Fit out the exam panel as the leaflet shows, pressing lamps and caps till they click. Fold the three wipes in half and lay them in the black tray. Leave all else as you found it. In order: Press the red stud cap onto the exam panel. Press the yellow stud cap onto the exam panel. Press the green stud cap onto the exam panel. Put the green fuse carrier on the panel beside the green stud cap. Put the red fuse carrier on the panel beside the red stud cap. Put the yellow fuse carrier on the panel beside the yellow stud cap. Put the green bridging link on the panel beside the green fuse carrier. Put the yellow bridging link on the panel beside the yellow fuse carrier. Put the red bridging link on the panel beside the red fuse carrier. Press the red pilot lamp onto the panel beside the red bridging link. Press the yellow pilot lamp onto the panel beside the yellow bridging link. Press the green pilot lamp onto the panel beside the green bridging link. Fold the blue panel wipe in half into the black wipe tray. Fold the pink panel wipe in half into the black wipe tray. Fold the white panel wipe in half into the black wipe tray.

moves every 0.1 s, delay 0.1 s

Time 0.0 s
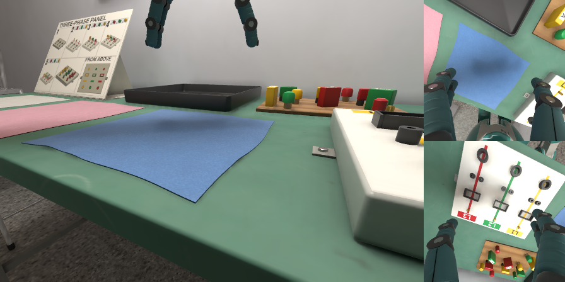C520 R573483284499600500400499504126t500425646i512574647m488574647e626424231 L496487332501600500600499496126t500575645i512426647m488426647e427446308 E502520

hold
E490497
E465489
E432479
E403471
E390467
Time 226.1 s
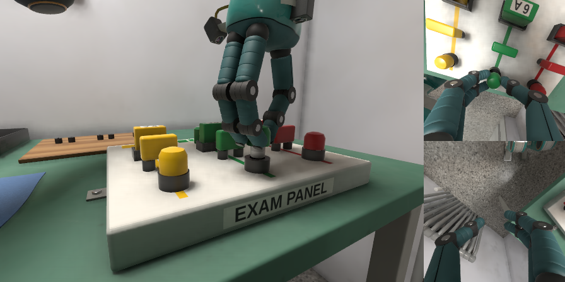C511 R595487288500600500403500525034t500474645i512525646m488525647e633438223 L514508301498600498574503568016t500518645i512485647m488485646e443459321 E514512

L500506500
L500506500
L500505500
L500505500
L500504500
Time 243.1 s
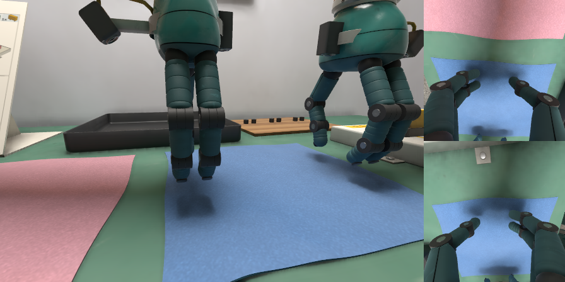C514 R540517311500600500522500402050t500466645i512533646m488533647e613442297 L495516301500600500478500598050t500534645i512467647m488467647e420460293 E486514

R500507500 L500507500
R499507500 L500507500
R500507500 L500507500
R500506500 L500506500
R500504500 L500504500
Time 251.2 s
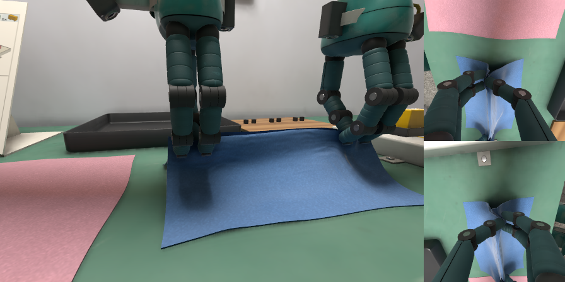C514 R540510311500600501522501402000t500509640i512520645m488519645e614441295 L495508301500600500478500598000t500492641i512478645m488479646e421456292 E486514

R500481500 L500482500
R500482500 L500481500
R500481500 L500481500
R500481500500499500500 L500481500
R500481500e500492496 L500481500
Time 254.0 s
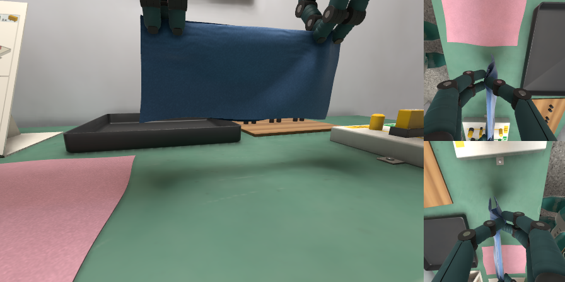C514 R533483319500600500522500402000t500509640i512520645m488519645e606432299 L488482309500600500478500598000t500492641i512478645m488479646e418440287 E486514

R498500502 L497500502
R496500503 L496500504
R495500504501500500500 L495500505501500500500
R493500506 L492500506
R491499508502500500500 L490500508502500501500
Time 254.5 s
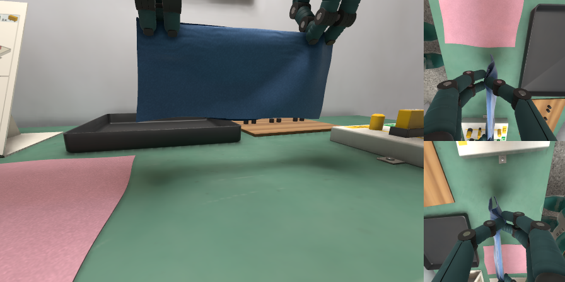C514 R531483321500600501522501402000t500509640i512520645m488519645e603432301 L486482311500600501478499598000t500492641i512478645m488479646e417440287 E486514

R488499511 L488499510
R487500512502499501500 L487499511502499501500
R485500514502499501500 L485500513502499501500
R483499516503500501500 L483500515503500500500
R481499517503500500500 L481499517503500500500
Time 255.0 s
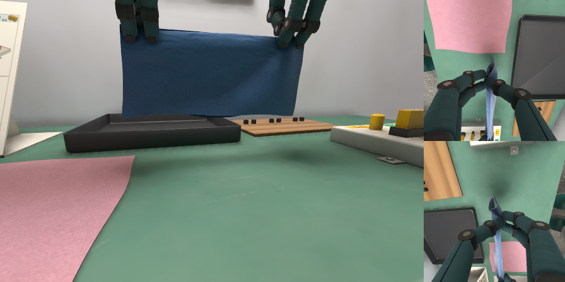C514 R523483329499600505523505403000t500509640i512520645m488519645e596431305 L478482318499600505478495597000t500492641i512478645m488479646e412441285 E486514

R480499518503499500500 L479499518503499501500
R480499520503499501500e480496509 L479499520503499501500
R480500522504500501500e480496508 L479500521504499501500
R480500523504500501500 L479500522504499501500
R480500524504499501500 L480500523504500501500
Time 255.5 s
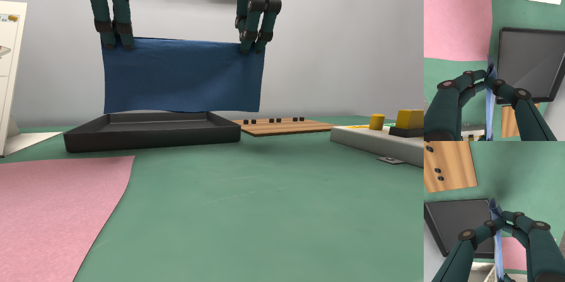C514 R512483339498599510523510403000t500509640i512520645m488519645e587430310 L468482328497599511476489596000t500492641i512478645m488479646e408442284 E486514

R482500525504499501500 L482500525504500501500
R484500525505500501500 L483501525505500502500
R486501526506500502500 L485501526506500502500
R487501527507500502500 L487501527507500502500
R488501528507500502500 L488501528507500502500
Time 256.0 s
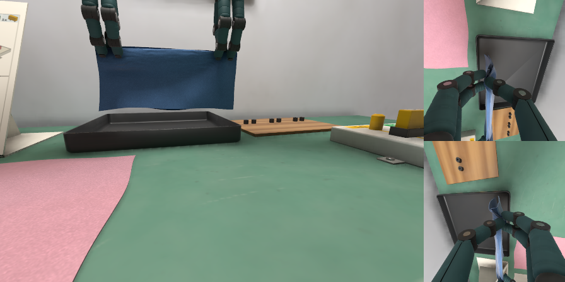C514 R503483353495598519524519405000t500509640i512520645m488519645e577431314 L458482342495598519476480595000t500492641i512478645m488479646e406443283 E486514

R490502529507500501500e487501504 L488501528506500501500
R490502529507500501500e486501504 L489501528506500501500
R489501529506501502500e486503504 L489501528506500502500
R490502529506501502500 L489502528506500502500
R490501529506500501500 L489501529507500501500
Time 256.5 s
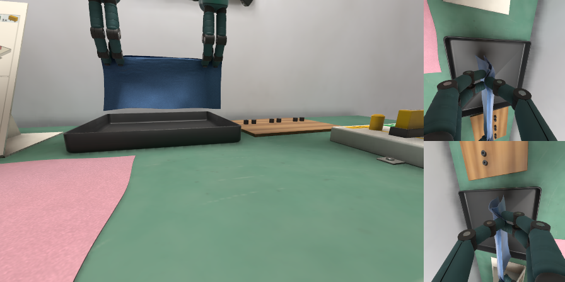C514 R496484370492595531523532408000t500509640i512520645m488519645e568433317 L451482360492595531477468592000t500492641i512478645m488479646e410445285 E486514

R490501528507500501500 L489501528507500501500
R490502528507500502500 L489502528507500502500
R491503529507500502500 L489503528507500502500
R491503529508500502500 L490503528507500502500
R491505527506500501500 L490504527506500502500
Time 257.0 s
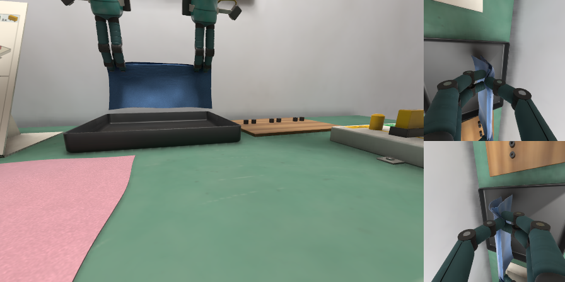C514 R490485386489590543522544413000t500509640i512520645m488519645e559437320 L445483375489590542478456587000t500493641i512478645m488479646e414447288 E486514

R492506526504500501500 L491506525505500501500
R493506524503500501500 L492507524
R495507522 L493508522502500500500
R496508519502501500500 L494508519
R497509517 L495508516501500501500
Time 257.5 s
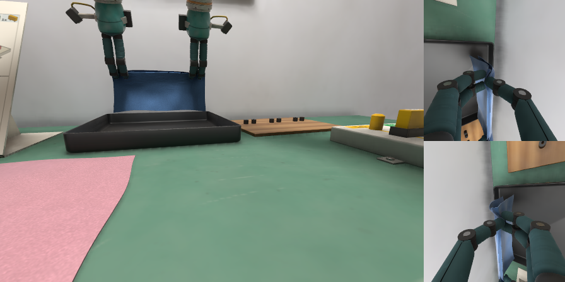C514 R485488398488588547521548415000t500509640i512520645m488519645e549442321 L441487388489588547479452585000t500493641i512478645m488479646e423450292 E486514

R498508514502500500500 L497507513501500501500
R499507511 L497506511
R499505509 L497505508501500500500
R500504507 L498504506
R500502505 L498502505501500500500
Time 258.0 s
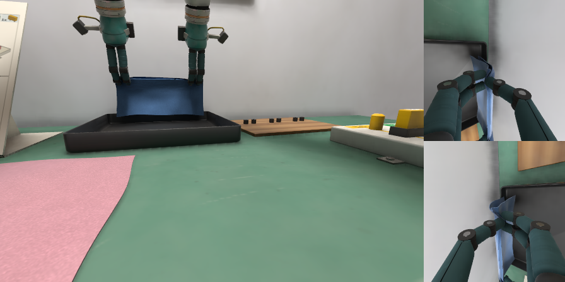C514 R484492404488587548522549416000t500509640i512520645m488519645e542446321 L440490393488587548479451584000t500493641i512478645m488479646e430452294 E486514

R501501504 L499501503
hold
L499500500
R501500500 L499500500
hold
hold
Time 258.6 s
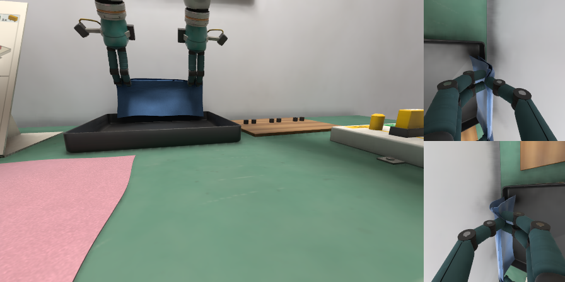C514 R484492405488587548522549416000t500509640i512520645m488519645e541447321 L440491394488587549479450584000t500493641i512478645m488479646e431453294 E486514

hold
hold
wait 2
R501501500 L500501500
R500502499 L501502499
R500505498501500501500 L501505498
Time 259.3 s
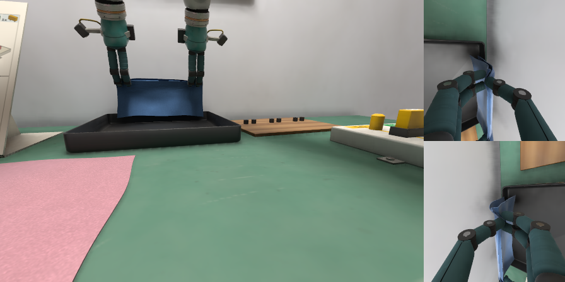C514 R484492405488587548522550416000t500509640i512520645m488519645e541447321 L440491395488587549479450584000t500493641i512478645m488479646e431453294 E486514

R501508497 L501508497500499500500
R501510496 L502511496
R501511495500501500500 L502512495
R502510492 L502510492
R503507490499500500500 L503507490
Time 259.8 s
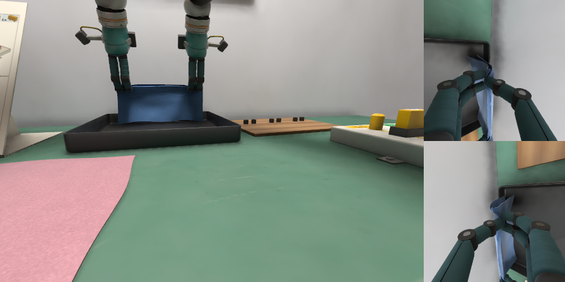C514 R484497403488586549521551416000t500509640i512520645m488519645e547448322 L441496392487587549479450584000t500492641i512478645m488479646e424455293 E486514

R502505488 L503506488499500500500
R502505488 L503506488
R502505488499500500500 L503506488
R503506489 L502505488499500499500
R503507489499500499500 L503506488498500499500
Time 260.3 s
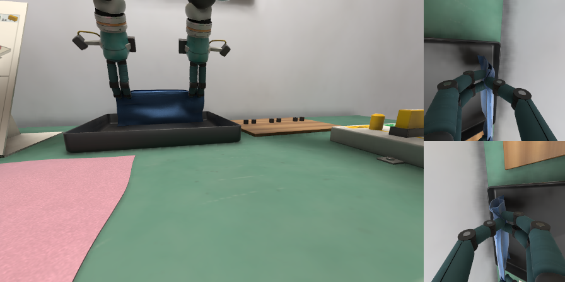C514 R485500397487587548521550416000t500509640i512520645m488519645e552447323 L442499387487587548479450584000t500492641i512478645m488479646e418456291 E486514

R503507489e507495499 L503507489
R502508489498500500500 L502508489
R502508490498500500500 L502508490498500500500
R502508490 L503509490
R503508490499500499500 L503509490
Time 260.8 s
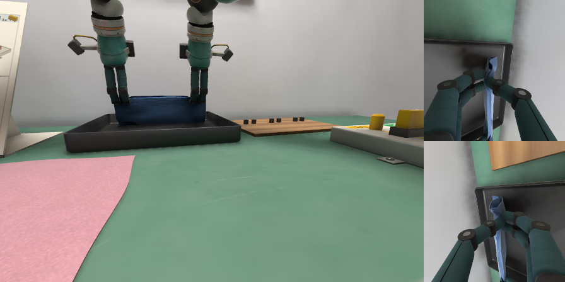C514 R487505391488588546521548415000t500509640i512520645m488519645e557446322 L444503380488588545478453586000t500492641i512478645m488479646e412457289 E486514

R502509490498500499500 L502508490499500499500
R502509491 L502508491498500499500
R503509491499500500500 L502508491
R503508491499500500500 L503509490499500500500
R502508490 L502509490499500500500e494500497
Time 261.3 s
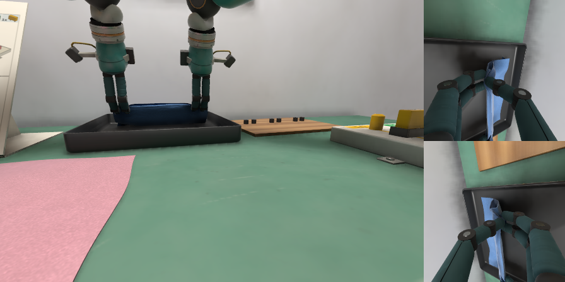C514 R489510385489589544521545414000t500509640i512520645m488519645e561446322 L445508375489589544478455586000t500492641i512478645m488479646e408459288 E486514

R502509490498500500500 L502509490498500500500e496499498
R502509490 L503508490
R502508491499500499500 L503508490499500499500
R502507492499500499500 L502507491499500499500
R501506493 L501506493
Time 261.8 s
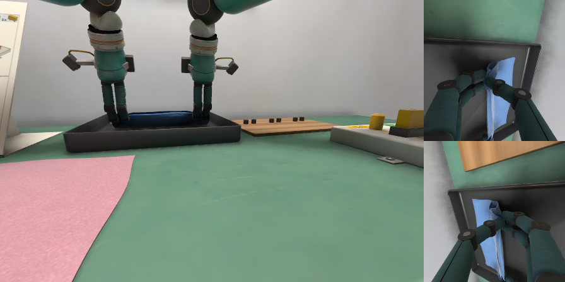C514 R490514380489590542522543413000t500509640i512520645m488519645e563447322 L446513369489590542477457587000t500492641i512478645m488479646e406460286 E486514

R501504495 L501504496499500500500
L501502498
hold
R500500500
hold
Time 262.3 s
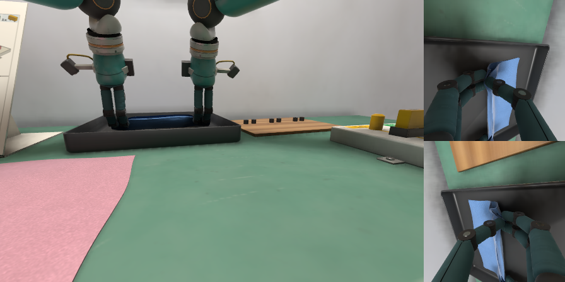C514 R490516378490590542522543412000t500509640i512520645m488519645e563447322 L447514368489591541477458588000t500493641i512478645m488479646e405460286 E486514

hold
Rt500516486i500480492m500478491 L500500500t500482485i500522492m500523491
Rt500494499i500493498m500492497 Lt500504498i500509497m500510497
R500500499t500467505i500508501m500508501 Lt500529504i500494500m500494500
Rt500462506i500514502m500515502 Lt500535505i500488501m500487501
Rt500462504i500517502m500518502 Lt500538504i500485502m500484502
Rt500480501i500510501m500511501 Lt500522501i500491501m500490501
Rt500492500m500504500 Lt500509500
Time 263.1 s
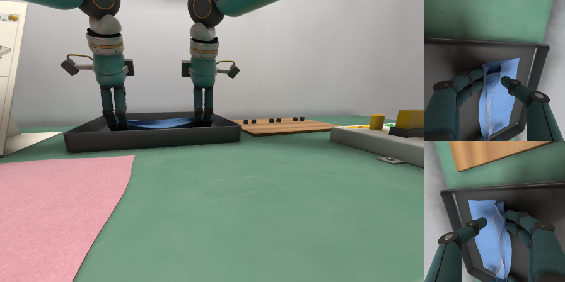C514 R490516378490590542522543412045t500469645i512531646m488531647e564447322 L447514367489591541477458588044t500530646i512469646m488469646e405460286 E486514

Ri500501500 Lm500499500
L500500499
hold
R500500499 L500500499
R501500498 L500500498
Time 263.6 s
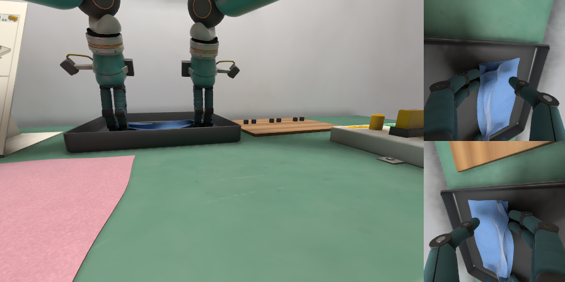C514 R490516378490590542522543412050t500465645i512533646m488533647e564447322 L447514367489591541477458588050t500534646i512467646m488467646e405460286 E486514

R501500498 L501500498
R500500498 L501500498
R500500498
L500500499
R500500498 L500500498
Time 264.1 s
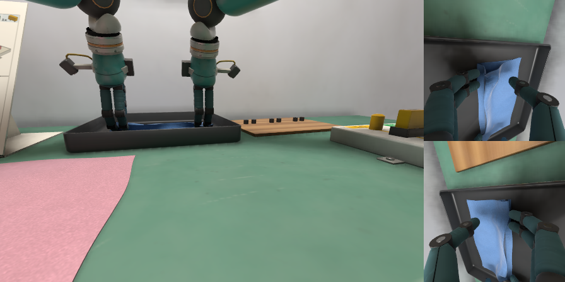C514 R490516377490590542521543412050t500465645i512533646m488533647e564447322 L447514366489591541477458588050t500534646i512467646m488467646e405460286 E486514

R500500498 L500500498
hold
hold
L500500499
hold
R500500499 L500500500
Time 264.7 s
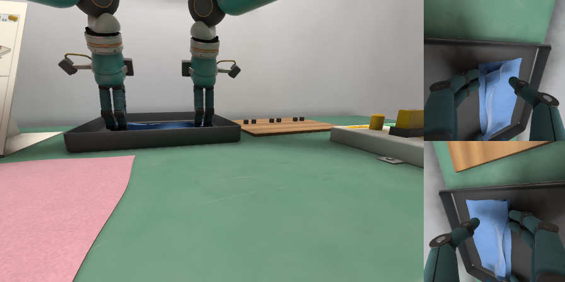C514 R491516376490590542522543412050t500465645i512533646m488533647e565446322 L447514365489591541477458588050t500534646i512467646m488467646e404460286 E486514

hold
hold
R501500499 L501500499
R501499497 L501499497
R502497493 L502497492
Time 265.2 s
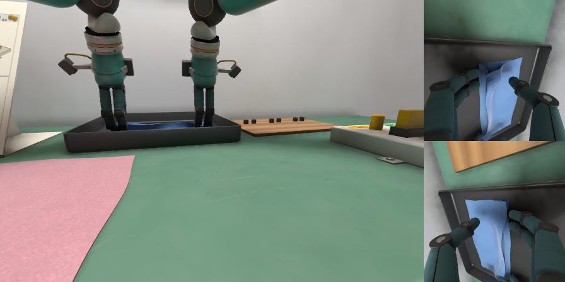C514 R491516376489590542522543412050t500465645i512533646m488533647e565446322 L448514365489591541477458588050t500534646i512467646m488467646e404460285 E486514

R503495488 L503495488
R504493484 L504493484
R504491483499500500500 L504490483
R503488484498500499500 L503487485498500499500
R503485487496500499500 L503485487496501499500
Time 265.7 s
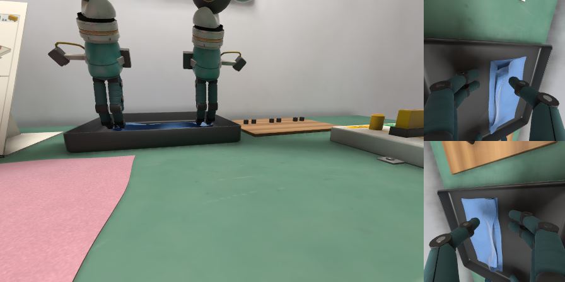C514 R493511368490591541522542412050t500466645i512533646m488533647e569443321 L449509357490591540477458588050t500534646i512467646m488467646e400457283 E486514

R502483489495499499500e501488496 L503484489495501499500
R502482491495499499500 L503483491495500499500
R502481491495500499500 L502481492495500499500
R502482491495500499500 L502482491495500499500
R502482491495500499500 L502481491495500499500
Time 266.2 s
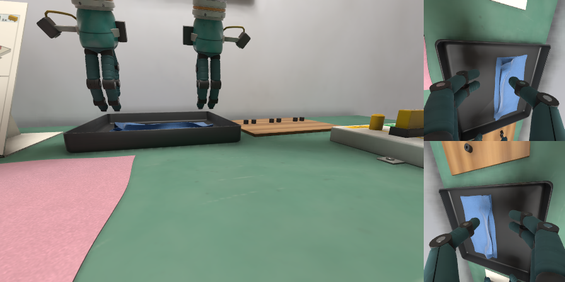C514 R494501362492594532523533409050t500466645i512533646m488533647e570437319 L451500351492594532477467592050t500534646i512467646m488467646e401452282 E486514

R502482491495500499500 L502482492495500499500
R502483492495500499500 L501484493496500499500
R501486494496500499500 L502487494497500499500
R500491496 L501491496498500499500
R500496498 L500495498
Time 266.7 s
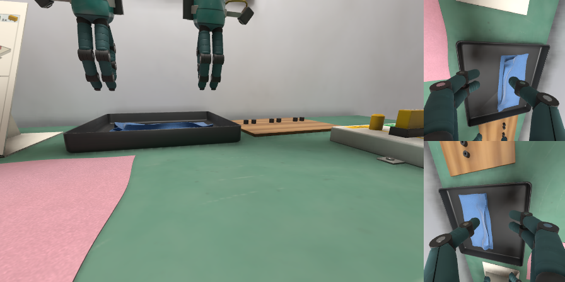C514 R495493358493596526523526406050t500466645i512533646m488533647e570434317 L452492348494596526477474594050t500534646i512467646m488467646e402448282 E486514

R500499499499500500500
R500500500
hold
hold
R499501502 L500501503
R498503506 L499503506
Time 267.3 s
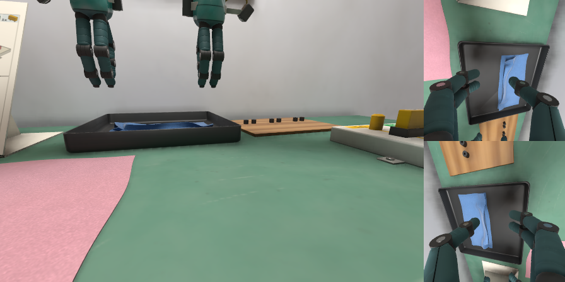C514 R495493358493597525523526406050t500466645i512533646m488533647e570434317 L452492347494596526477474594050t500534646i512467646m488467646e402448282 E486514

R496506514 L497507514
R494509521 L496510522
R492511526 L495511527
R490512529 L494512529
R490512529 L494513530500500500500
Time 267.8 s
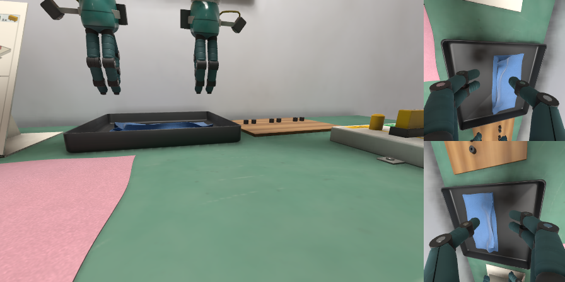C514 R492497367494597524523525406050t500466645i512533646m488533647e565438320 L450495356494597525477474594050t500534646i512467646m488467646e406451285 E486514

R490512529 L494513531
R491512529 L494512531
R491513529501500500500 L494513530
R491516527 L495515528
R492519524 L495518524
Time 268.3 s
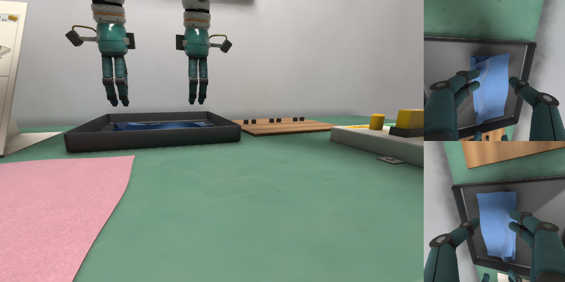C514 R486504384494597524524525406050t500466645i512533646m488533647e547448323 L446504375494597524477475594050t500534646i512467646m488467646e422457293 E486514

R496522515 L497522515
R498523506 L499524506
R500517501 L499518501
R500510499 L500509500
hold
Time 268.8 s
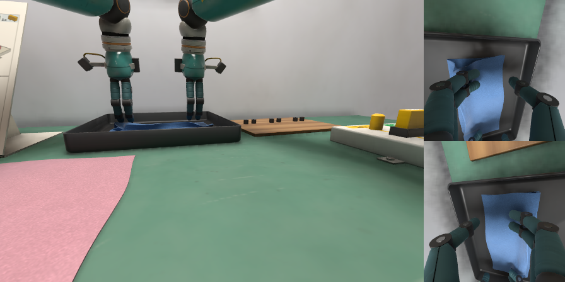C514 R484515389494597525524526406050t500466645i512533646m488533647e543454323 L445514380494597525477474594050t500534646i512467646m488467646e426461294 E486514

R500501500 L500501499
hold
hold
hold
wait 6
R500500499 L500500499
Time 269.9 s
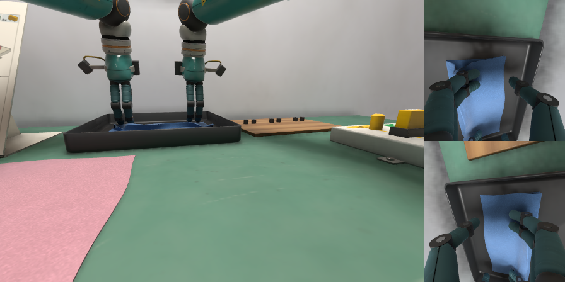C514 R484516389494597525524526406050t500466645i512533646m488533647e543455323 L445514380494597525477474594050t500534646i512467646m488467646e426462294 E486514

R501500497 L501501497
R501501495 L501501495
R501501494 L501501495
R502501494 L501501495
R502501495 L502501494
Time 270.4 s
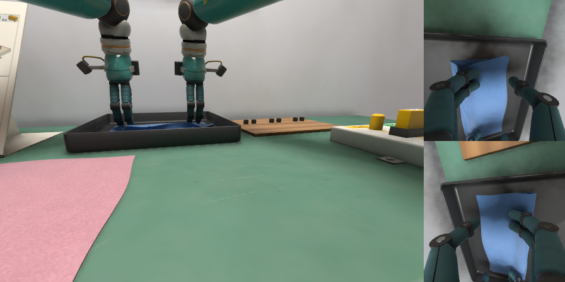C514 R485516387494597525524526406050t500466645i512533646m488533647e546454323 L446515378494597525477474594050t500534646i512467646m488467646e423462293 E486514

R501501495 L502501494499500500500
R501501495e504494500 L501501495
R501501495 L501501495
R501501495500500499500 L501501494
R501503494 L501503494
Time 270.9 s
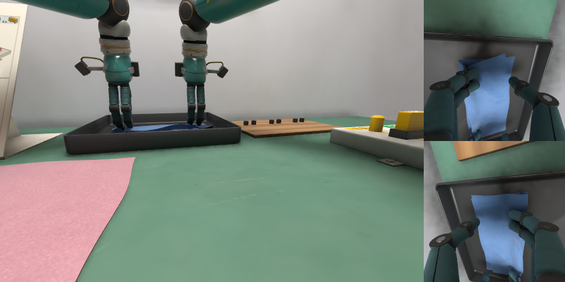C514 R486517384494597525524526406050t500466645i512533646m488533647e549452323 L447516374494597524477475594050t500534646i512467646m488467646e419462292 E486514

R501501495 L501501495
R502501495 L501501495
R502501495 L501501495
R501502495 L502502495
R501502495 L502502495
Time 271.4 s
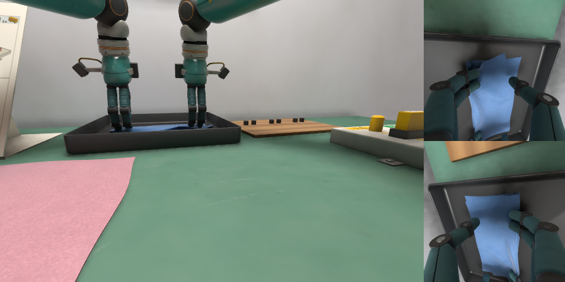C514 R486518381494597525524526406050t500466645i512533646m488533647e551451323 L447517372494597524477475594050t500534646i512467646m488467646e416462291 E486514

R501501495 L501501495
R501500497 L500501497
R500501498
hold
R500500500
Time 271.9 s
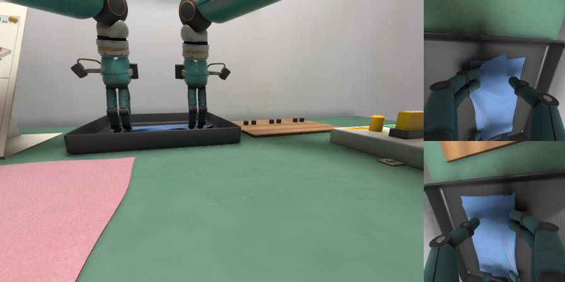C514 R487519379494597525524526406050t500466645i512533646m488533647e553451323 L448517370494597524477475594050t500534646i512467646m488467646e415463291 E486514

hold
Li500499501
hold
L500499499
R500497500 L500497499
R500493500 L500494500
R500489500 L501489500
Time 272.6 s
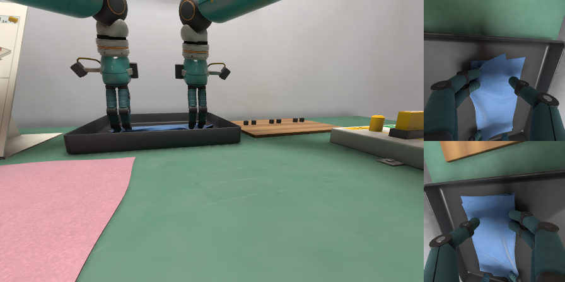C514 R487518379494597525524526406050t500466645i512533646m488533647e553450323 L448516370494597524477475594050t500534646i512467647m488467646e415462290 E486514

R500486500 L500486500
R500485500 L500485500
R500485500 L500485500i500500499
R500488500 L500488500
R500491500 L500492500
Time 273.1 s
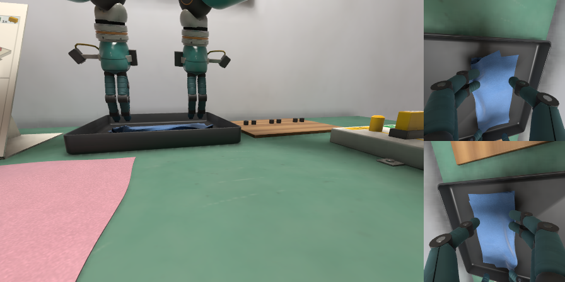C514 R487510380494597525524526406050t500466645i512533646m488533647e553447323 L448509370494597524477475594050t500534646i512467647m488467646e415458290 E486514

L500496500
R500499500
hold
hold
Rt500508500i500492500m500492500 L500500501500499500500t500491500i500508500m500508500
R499501502t500512500i500488500m500488500 L499500501t500488500i500511500m500512500
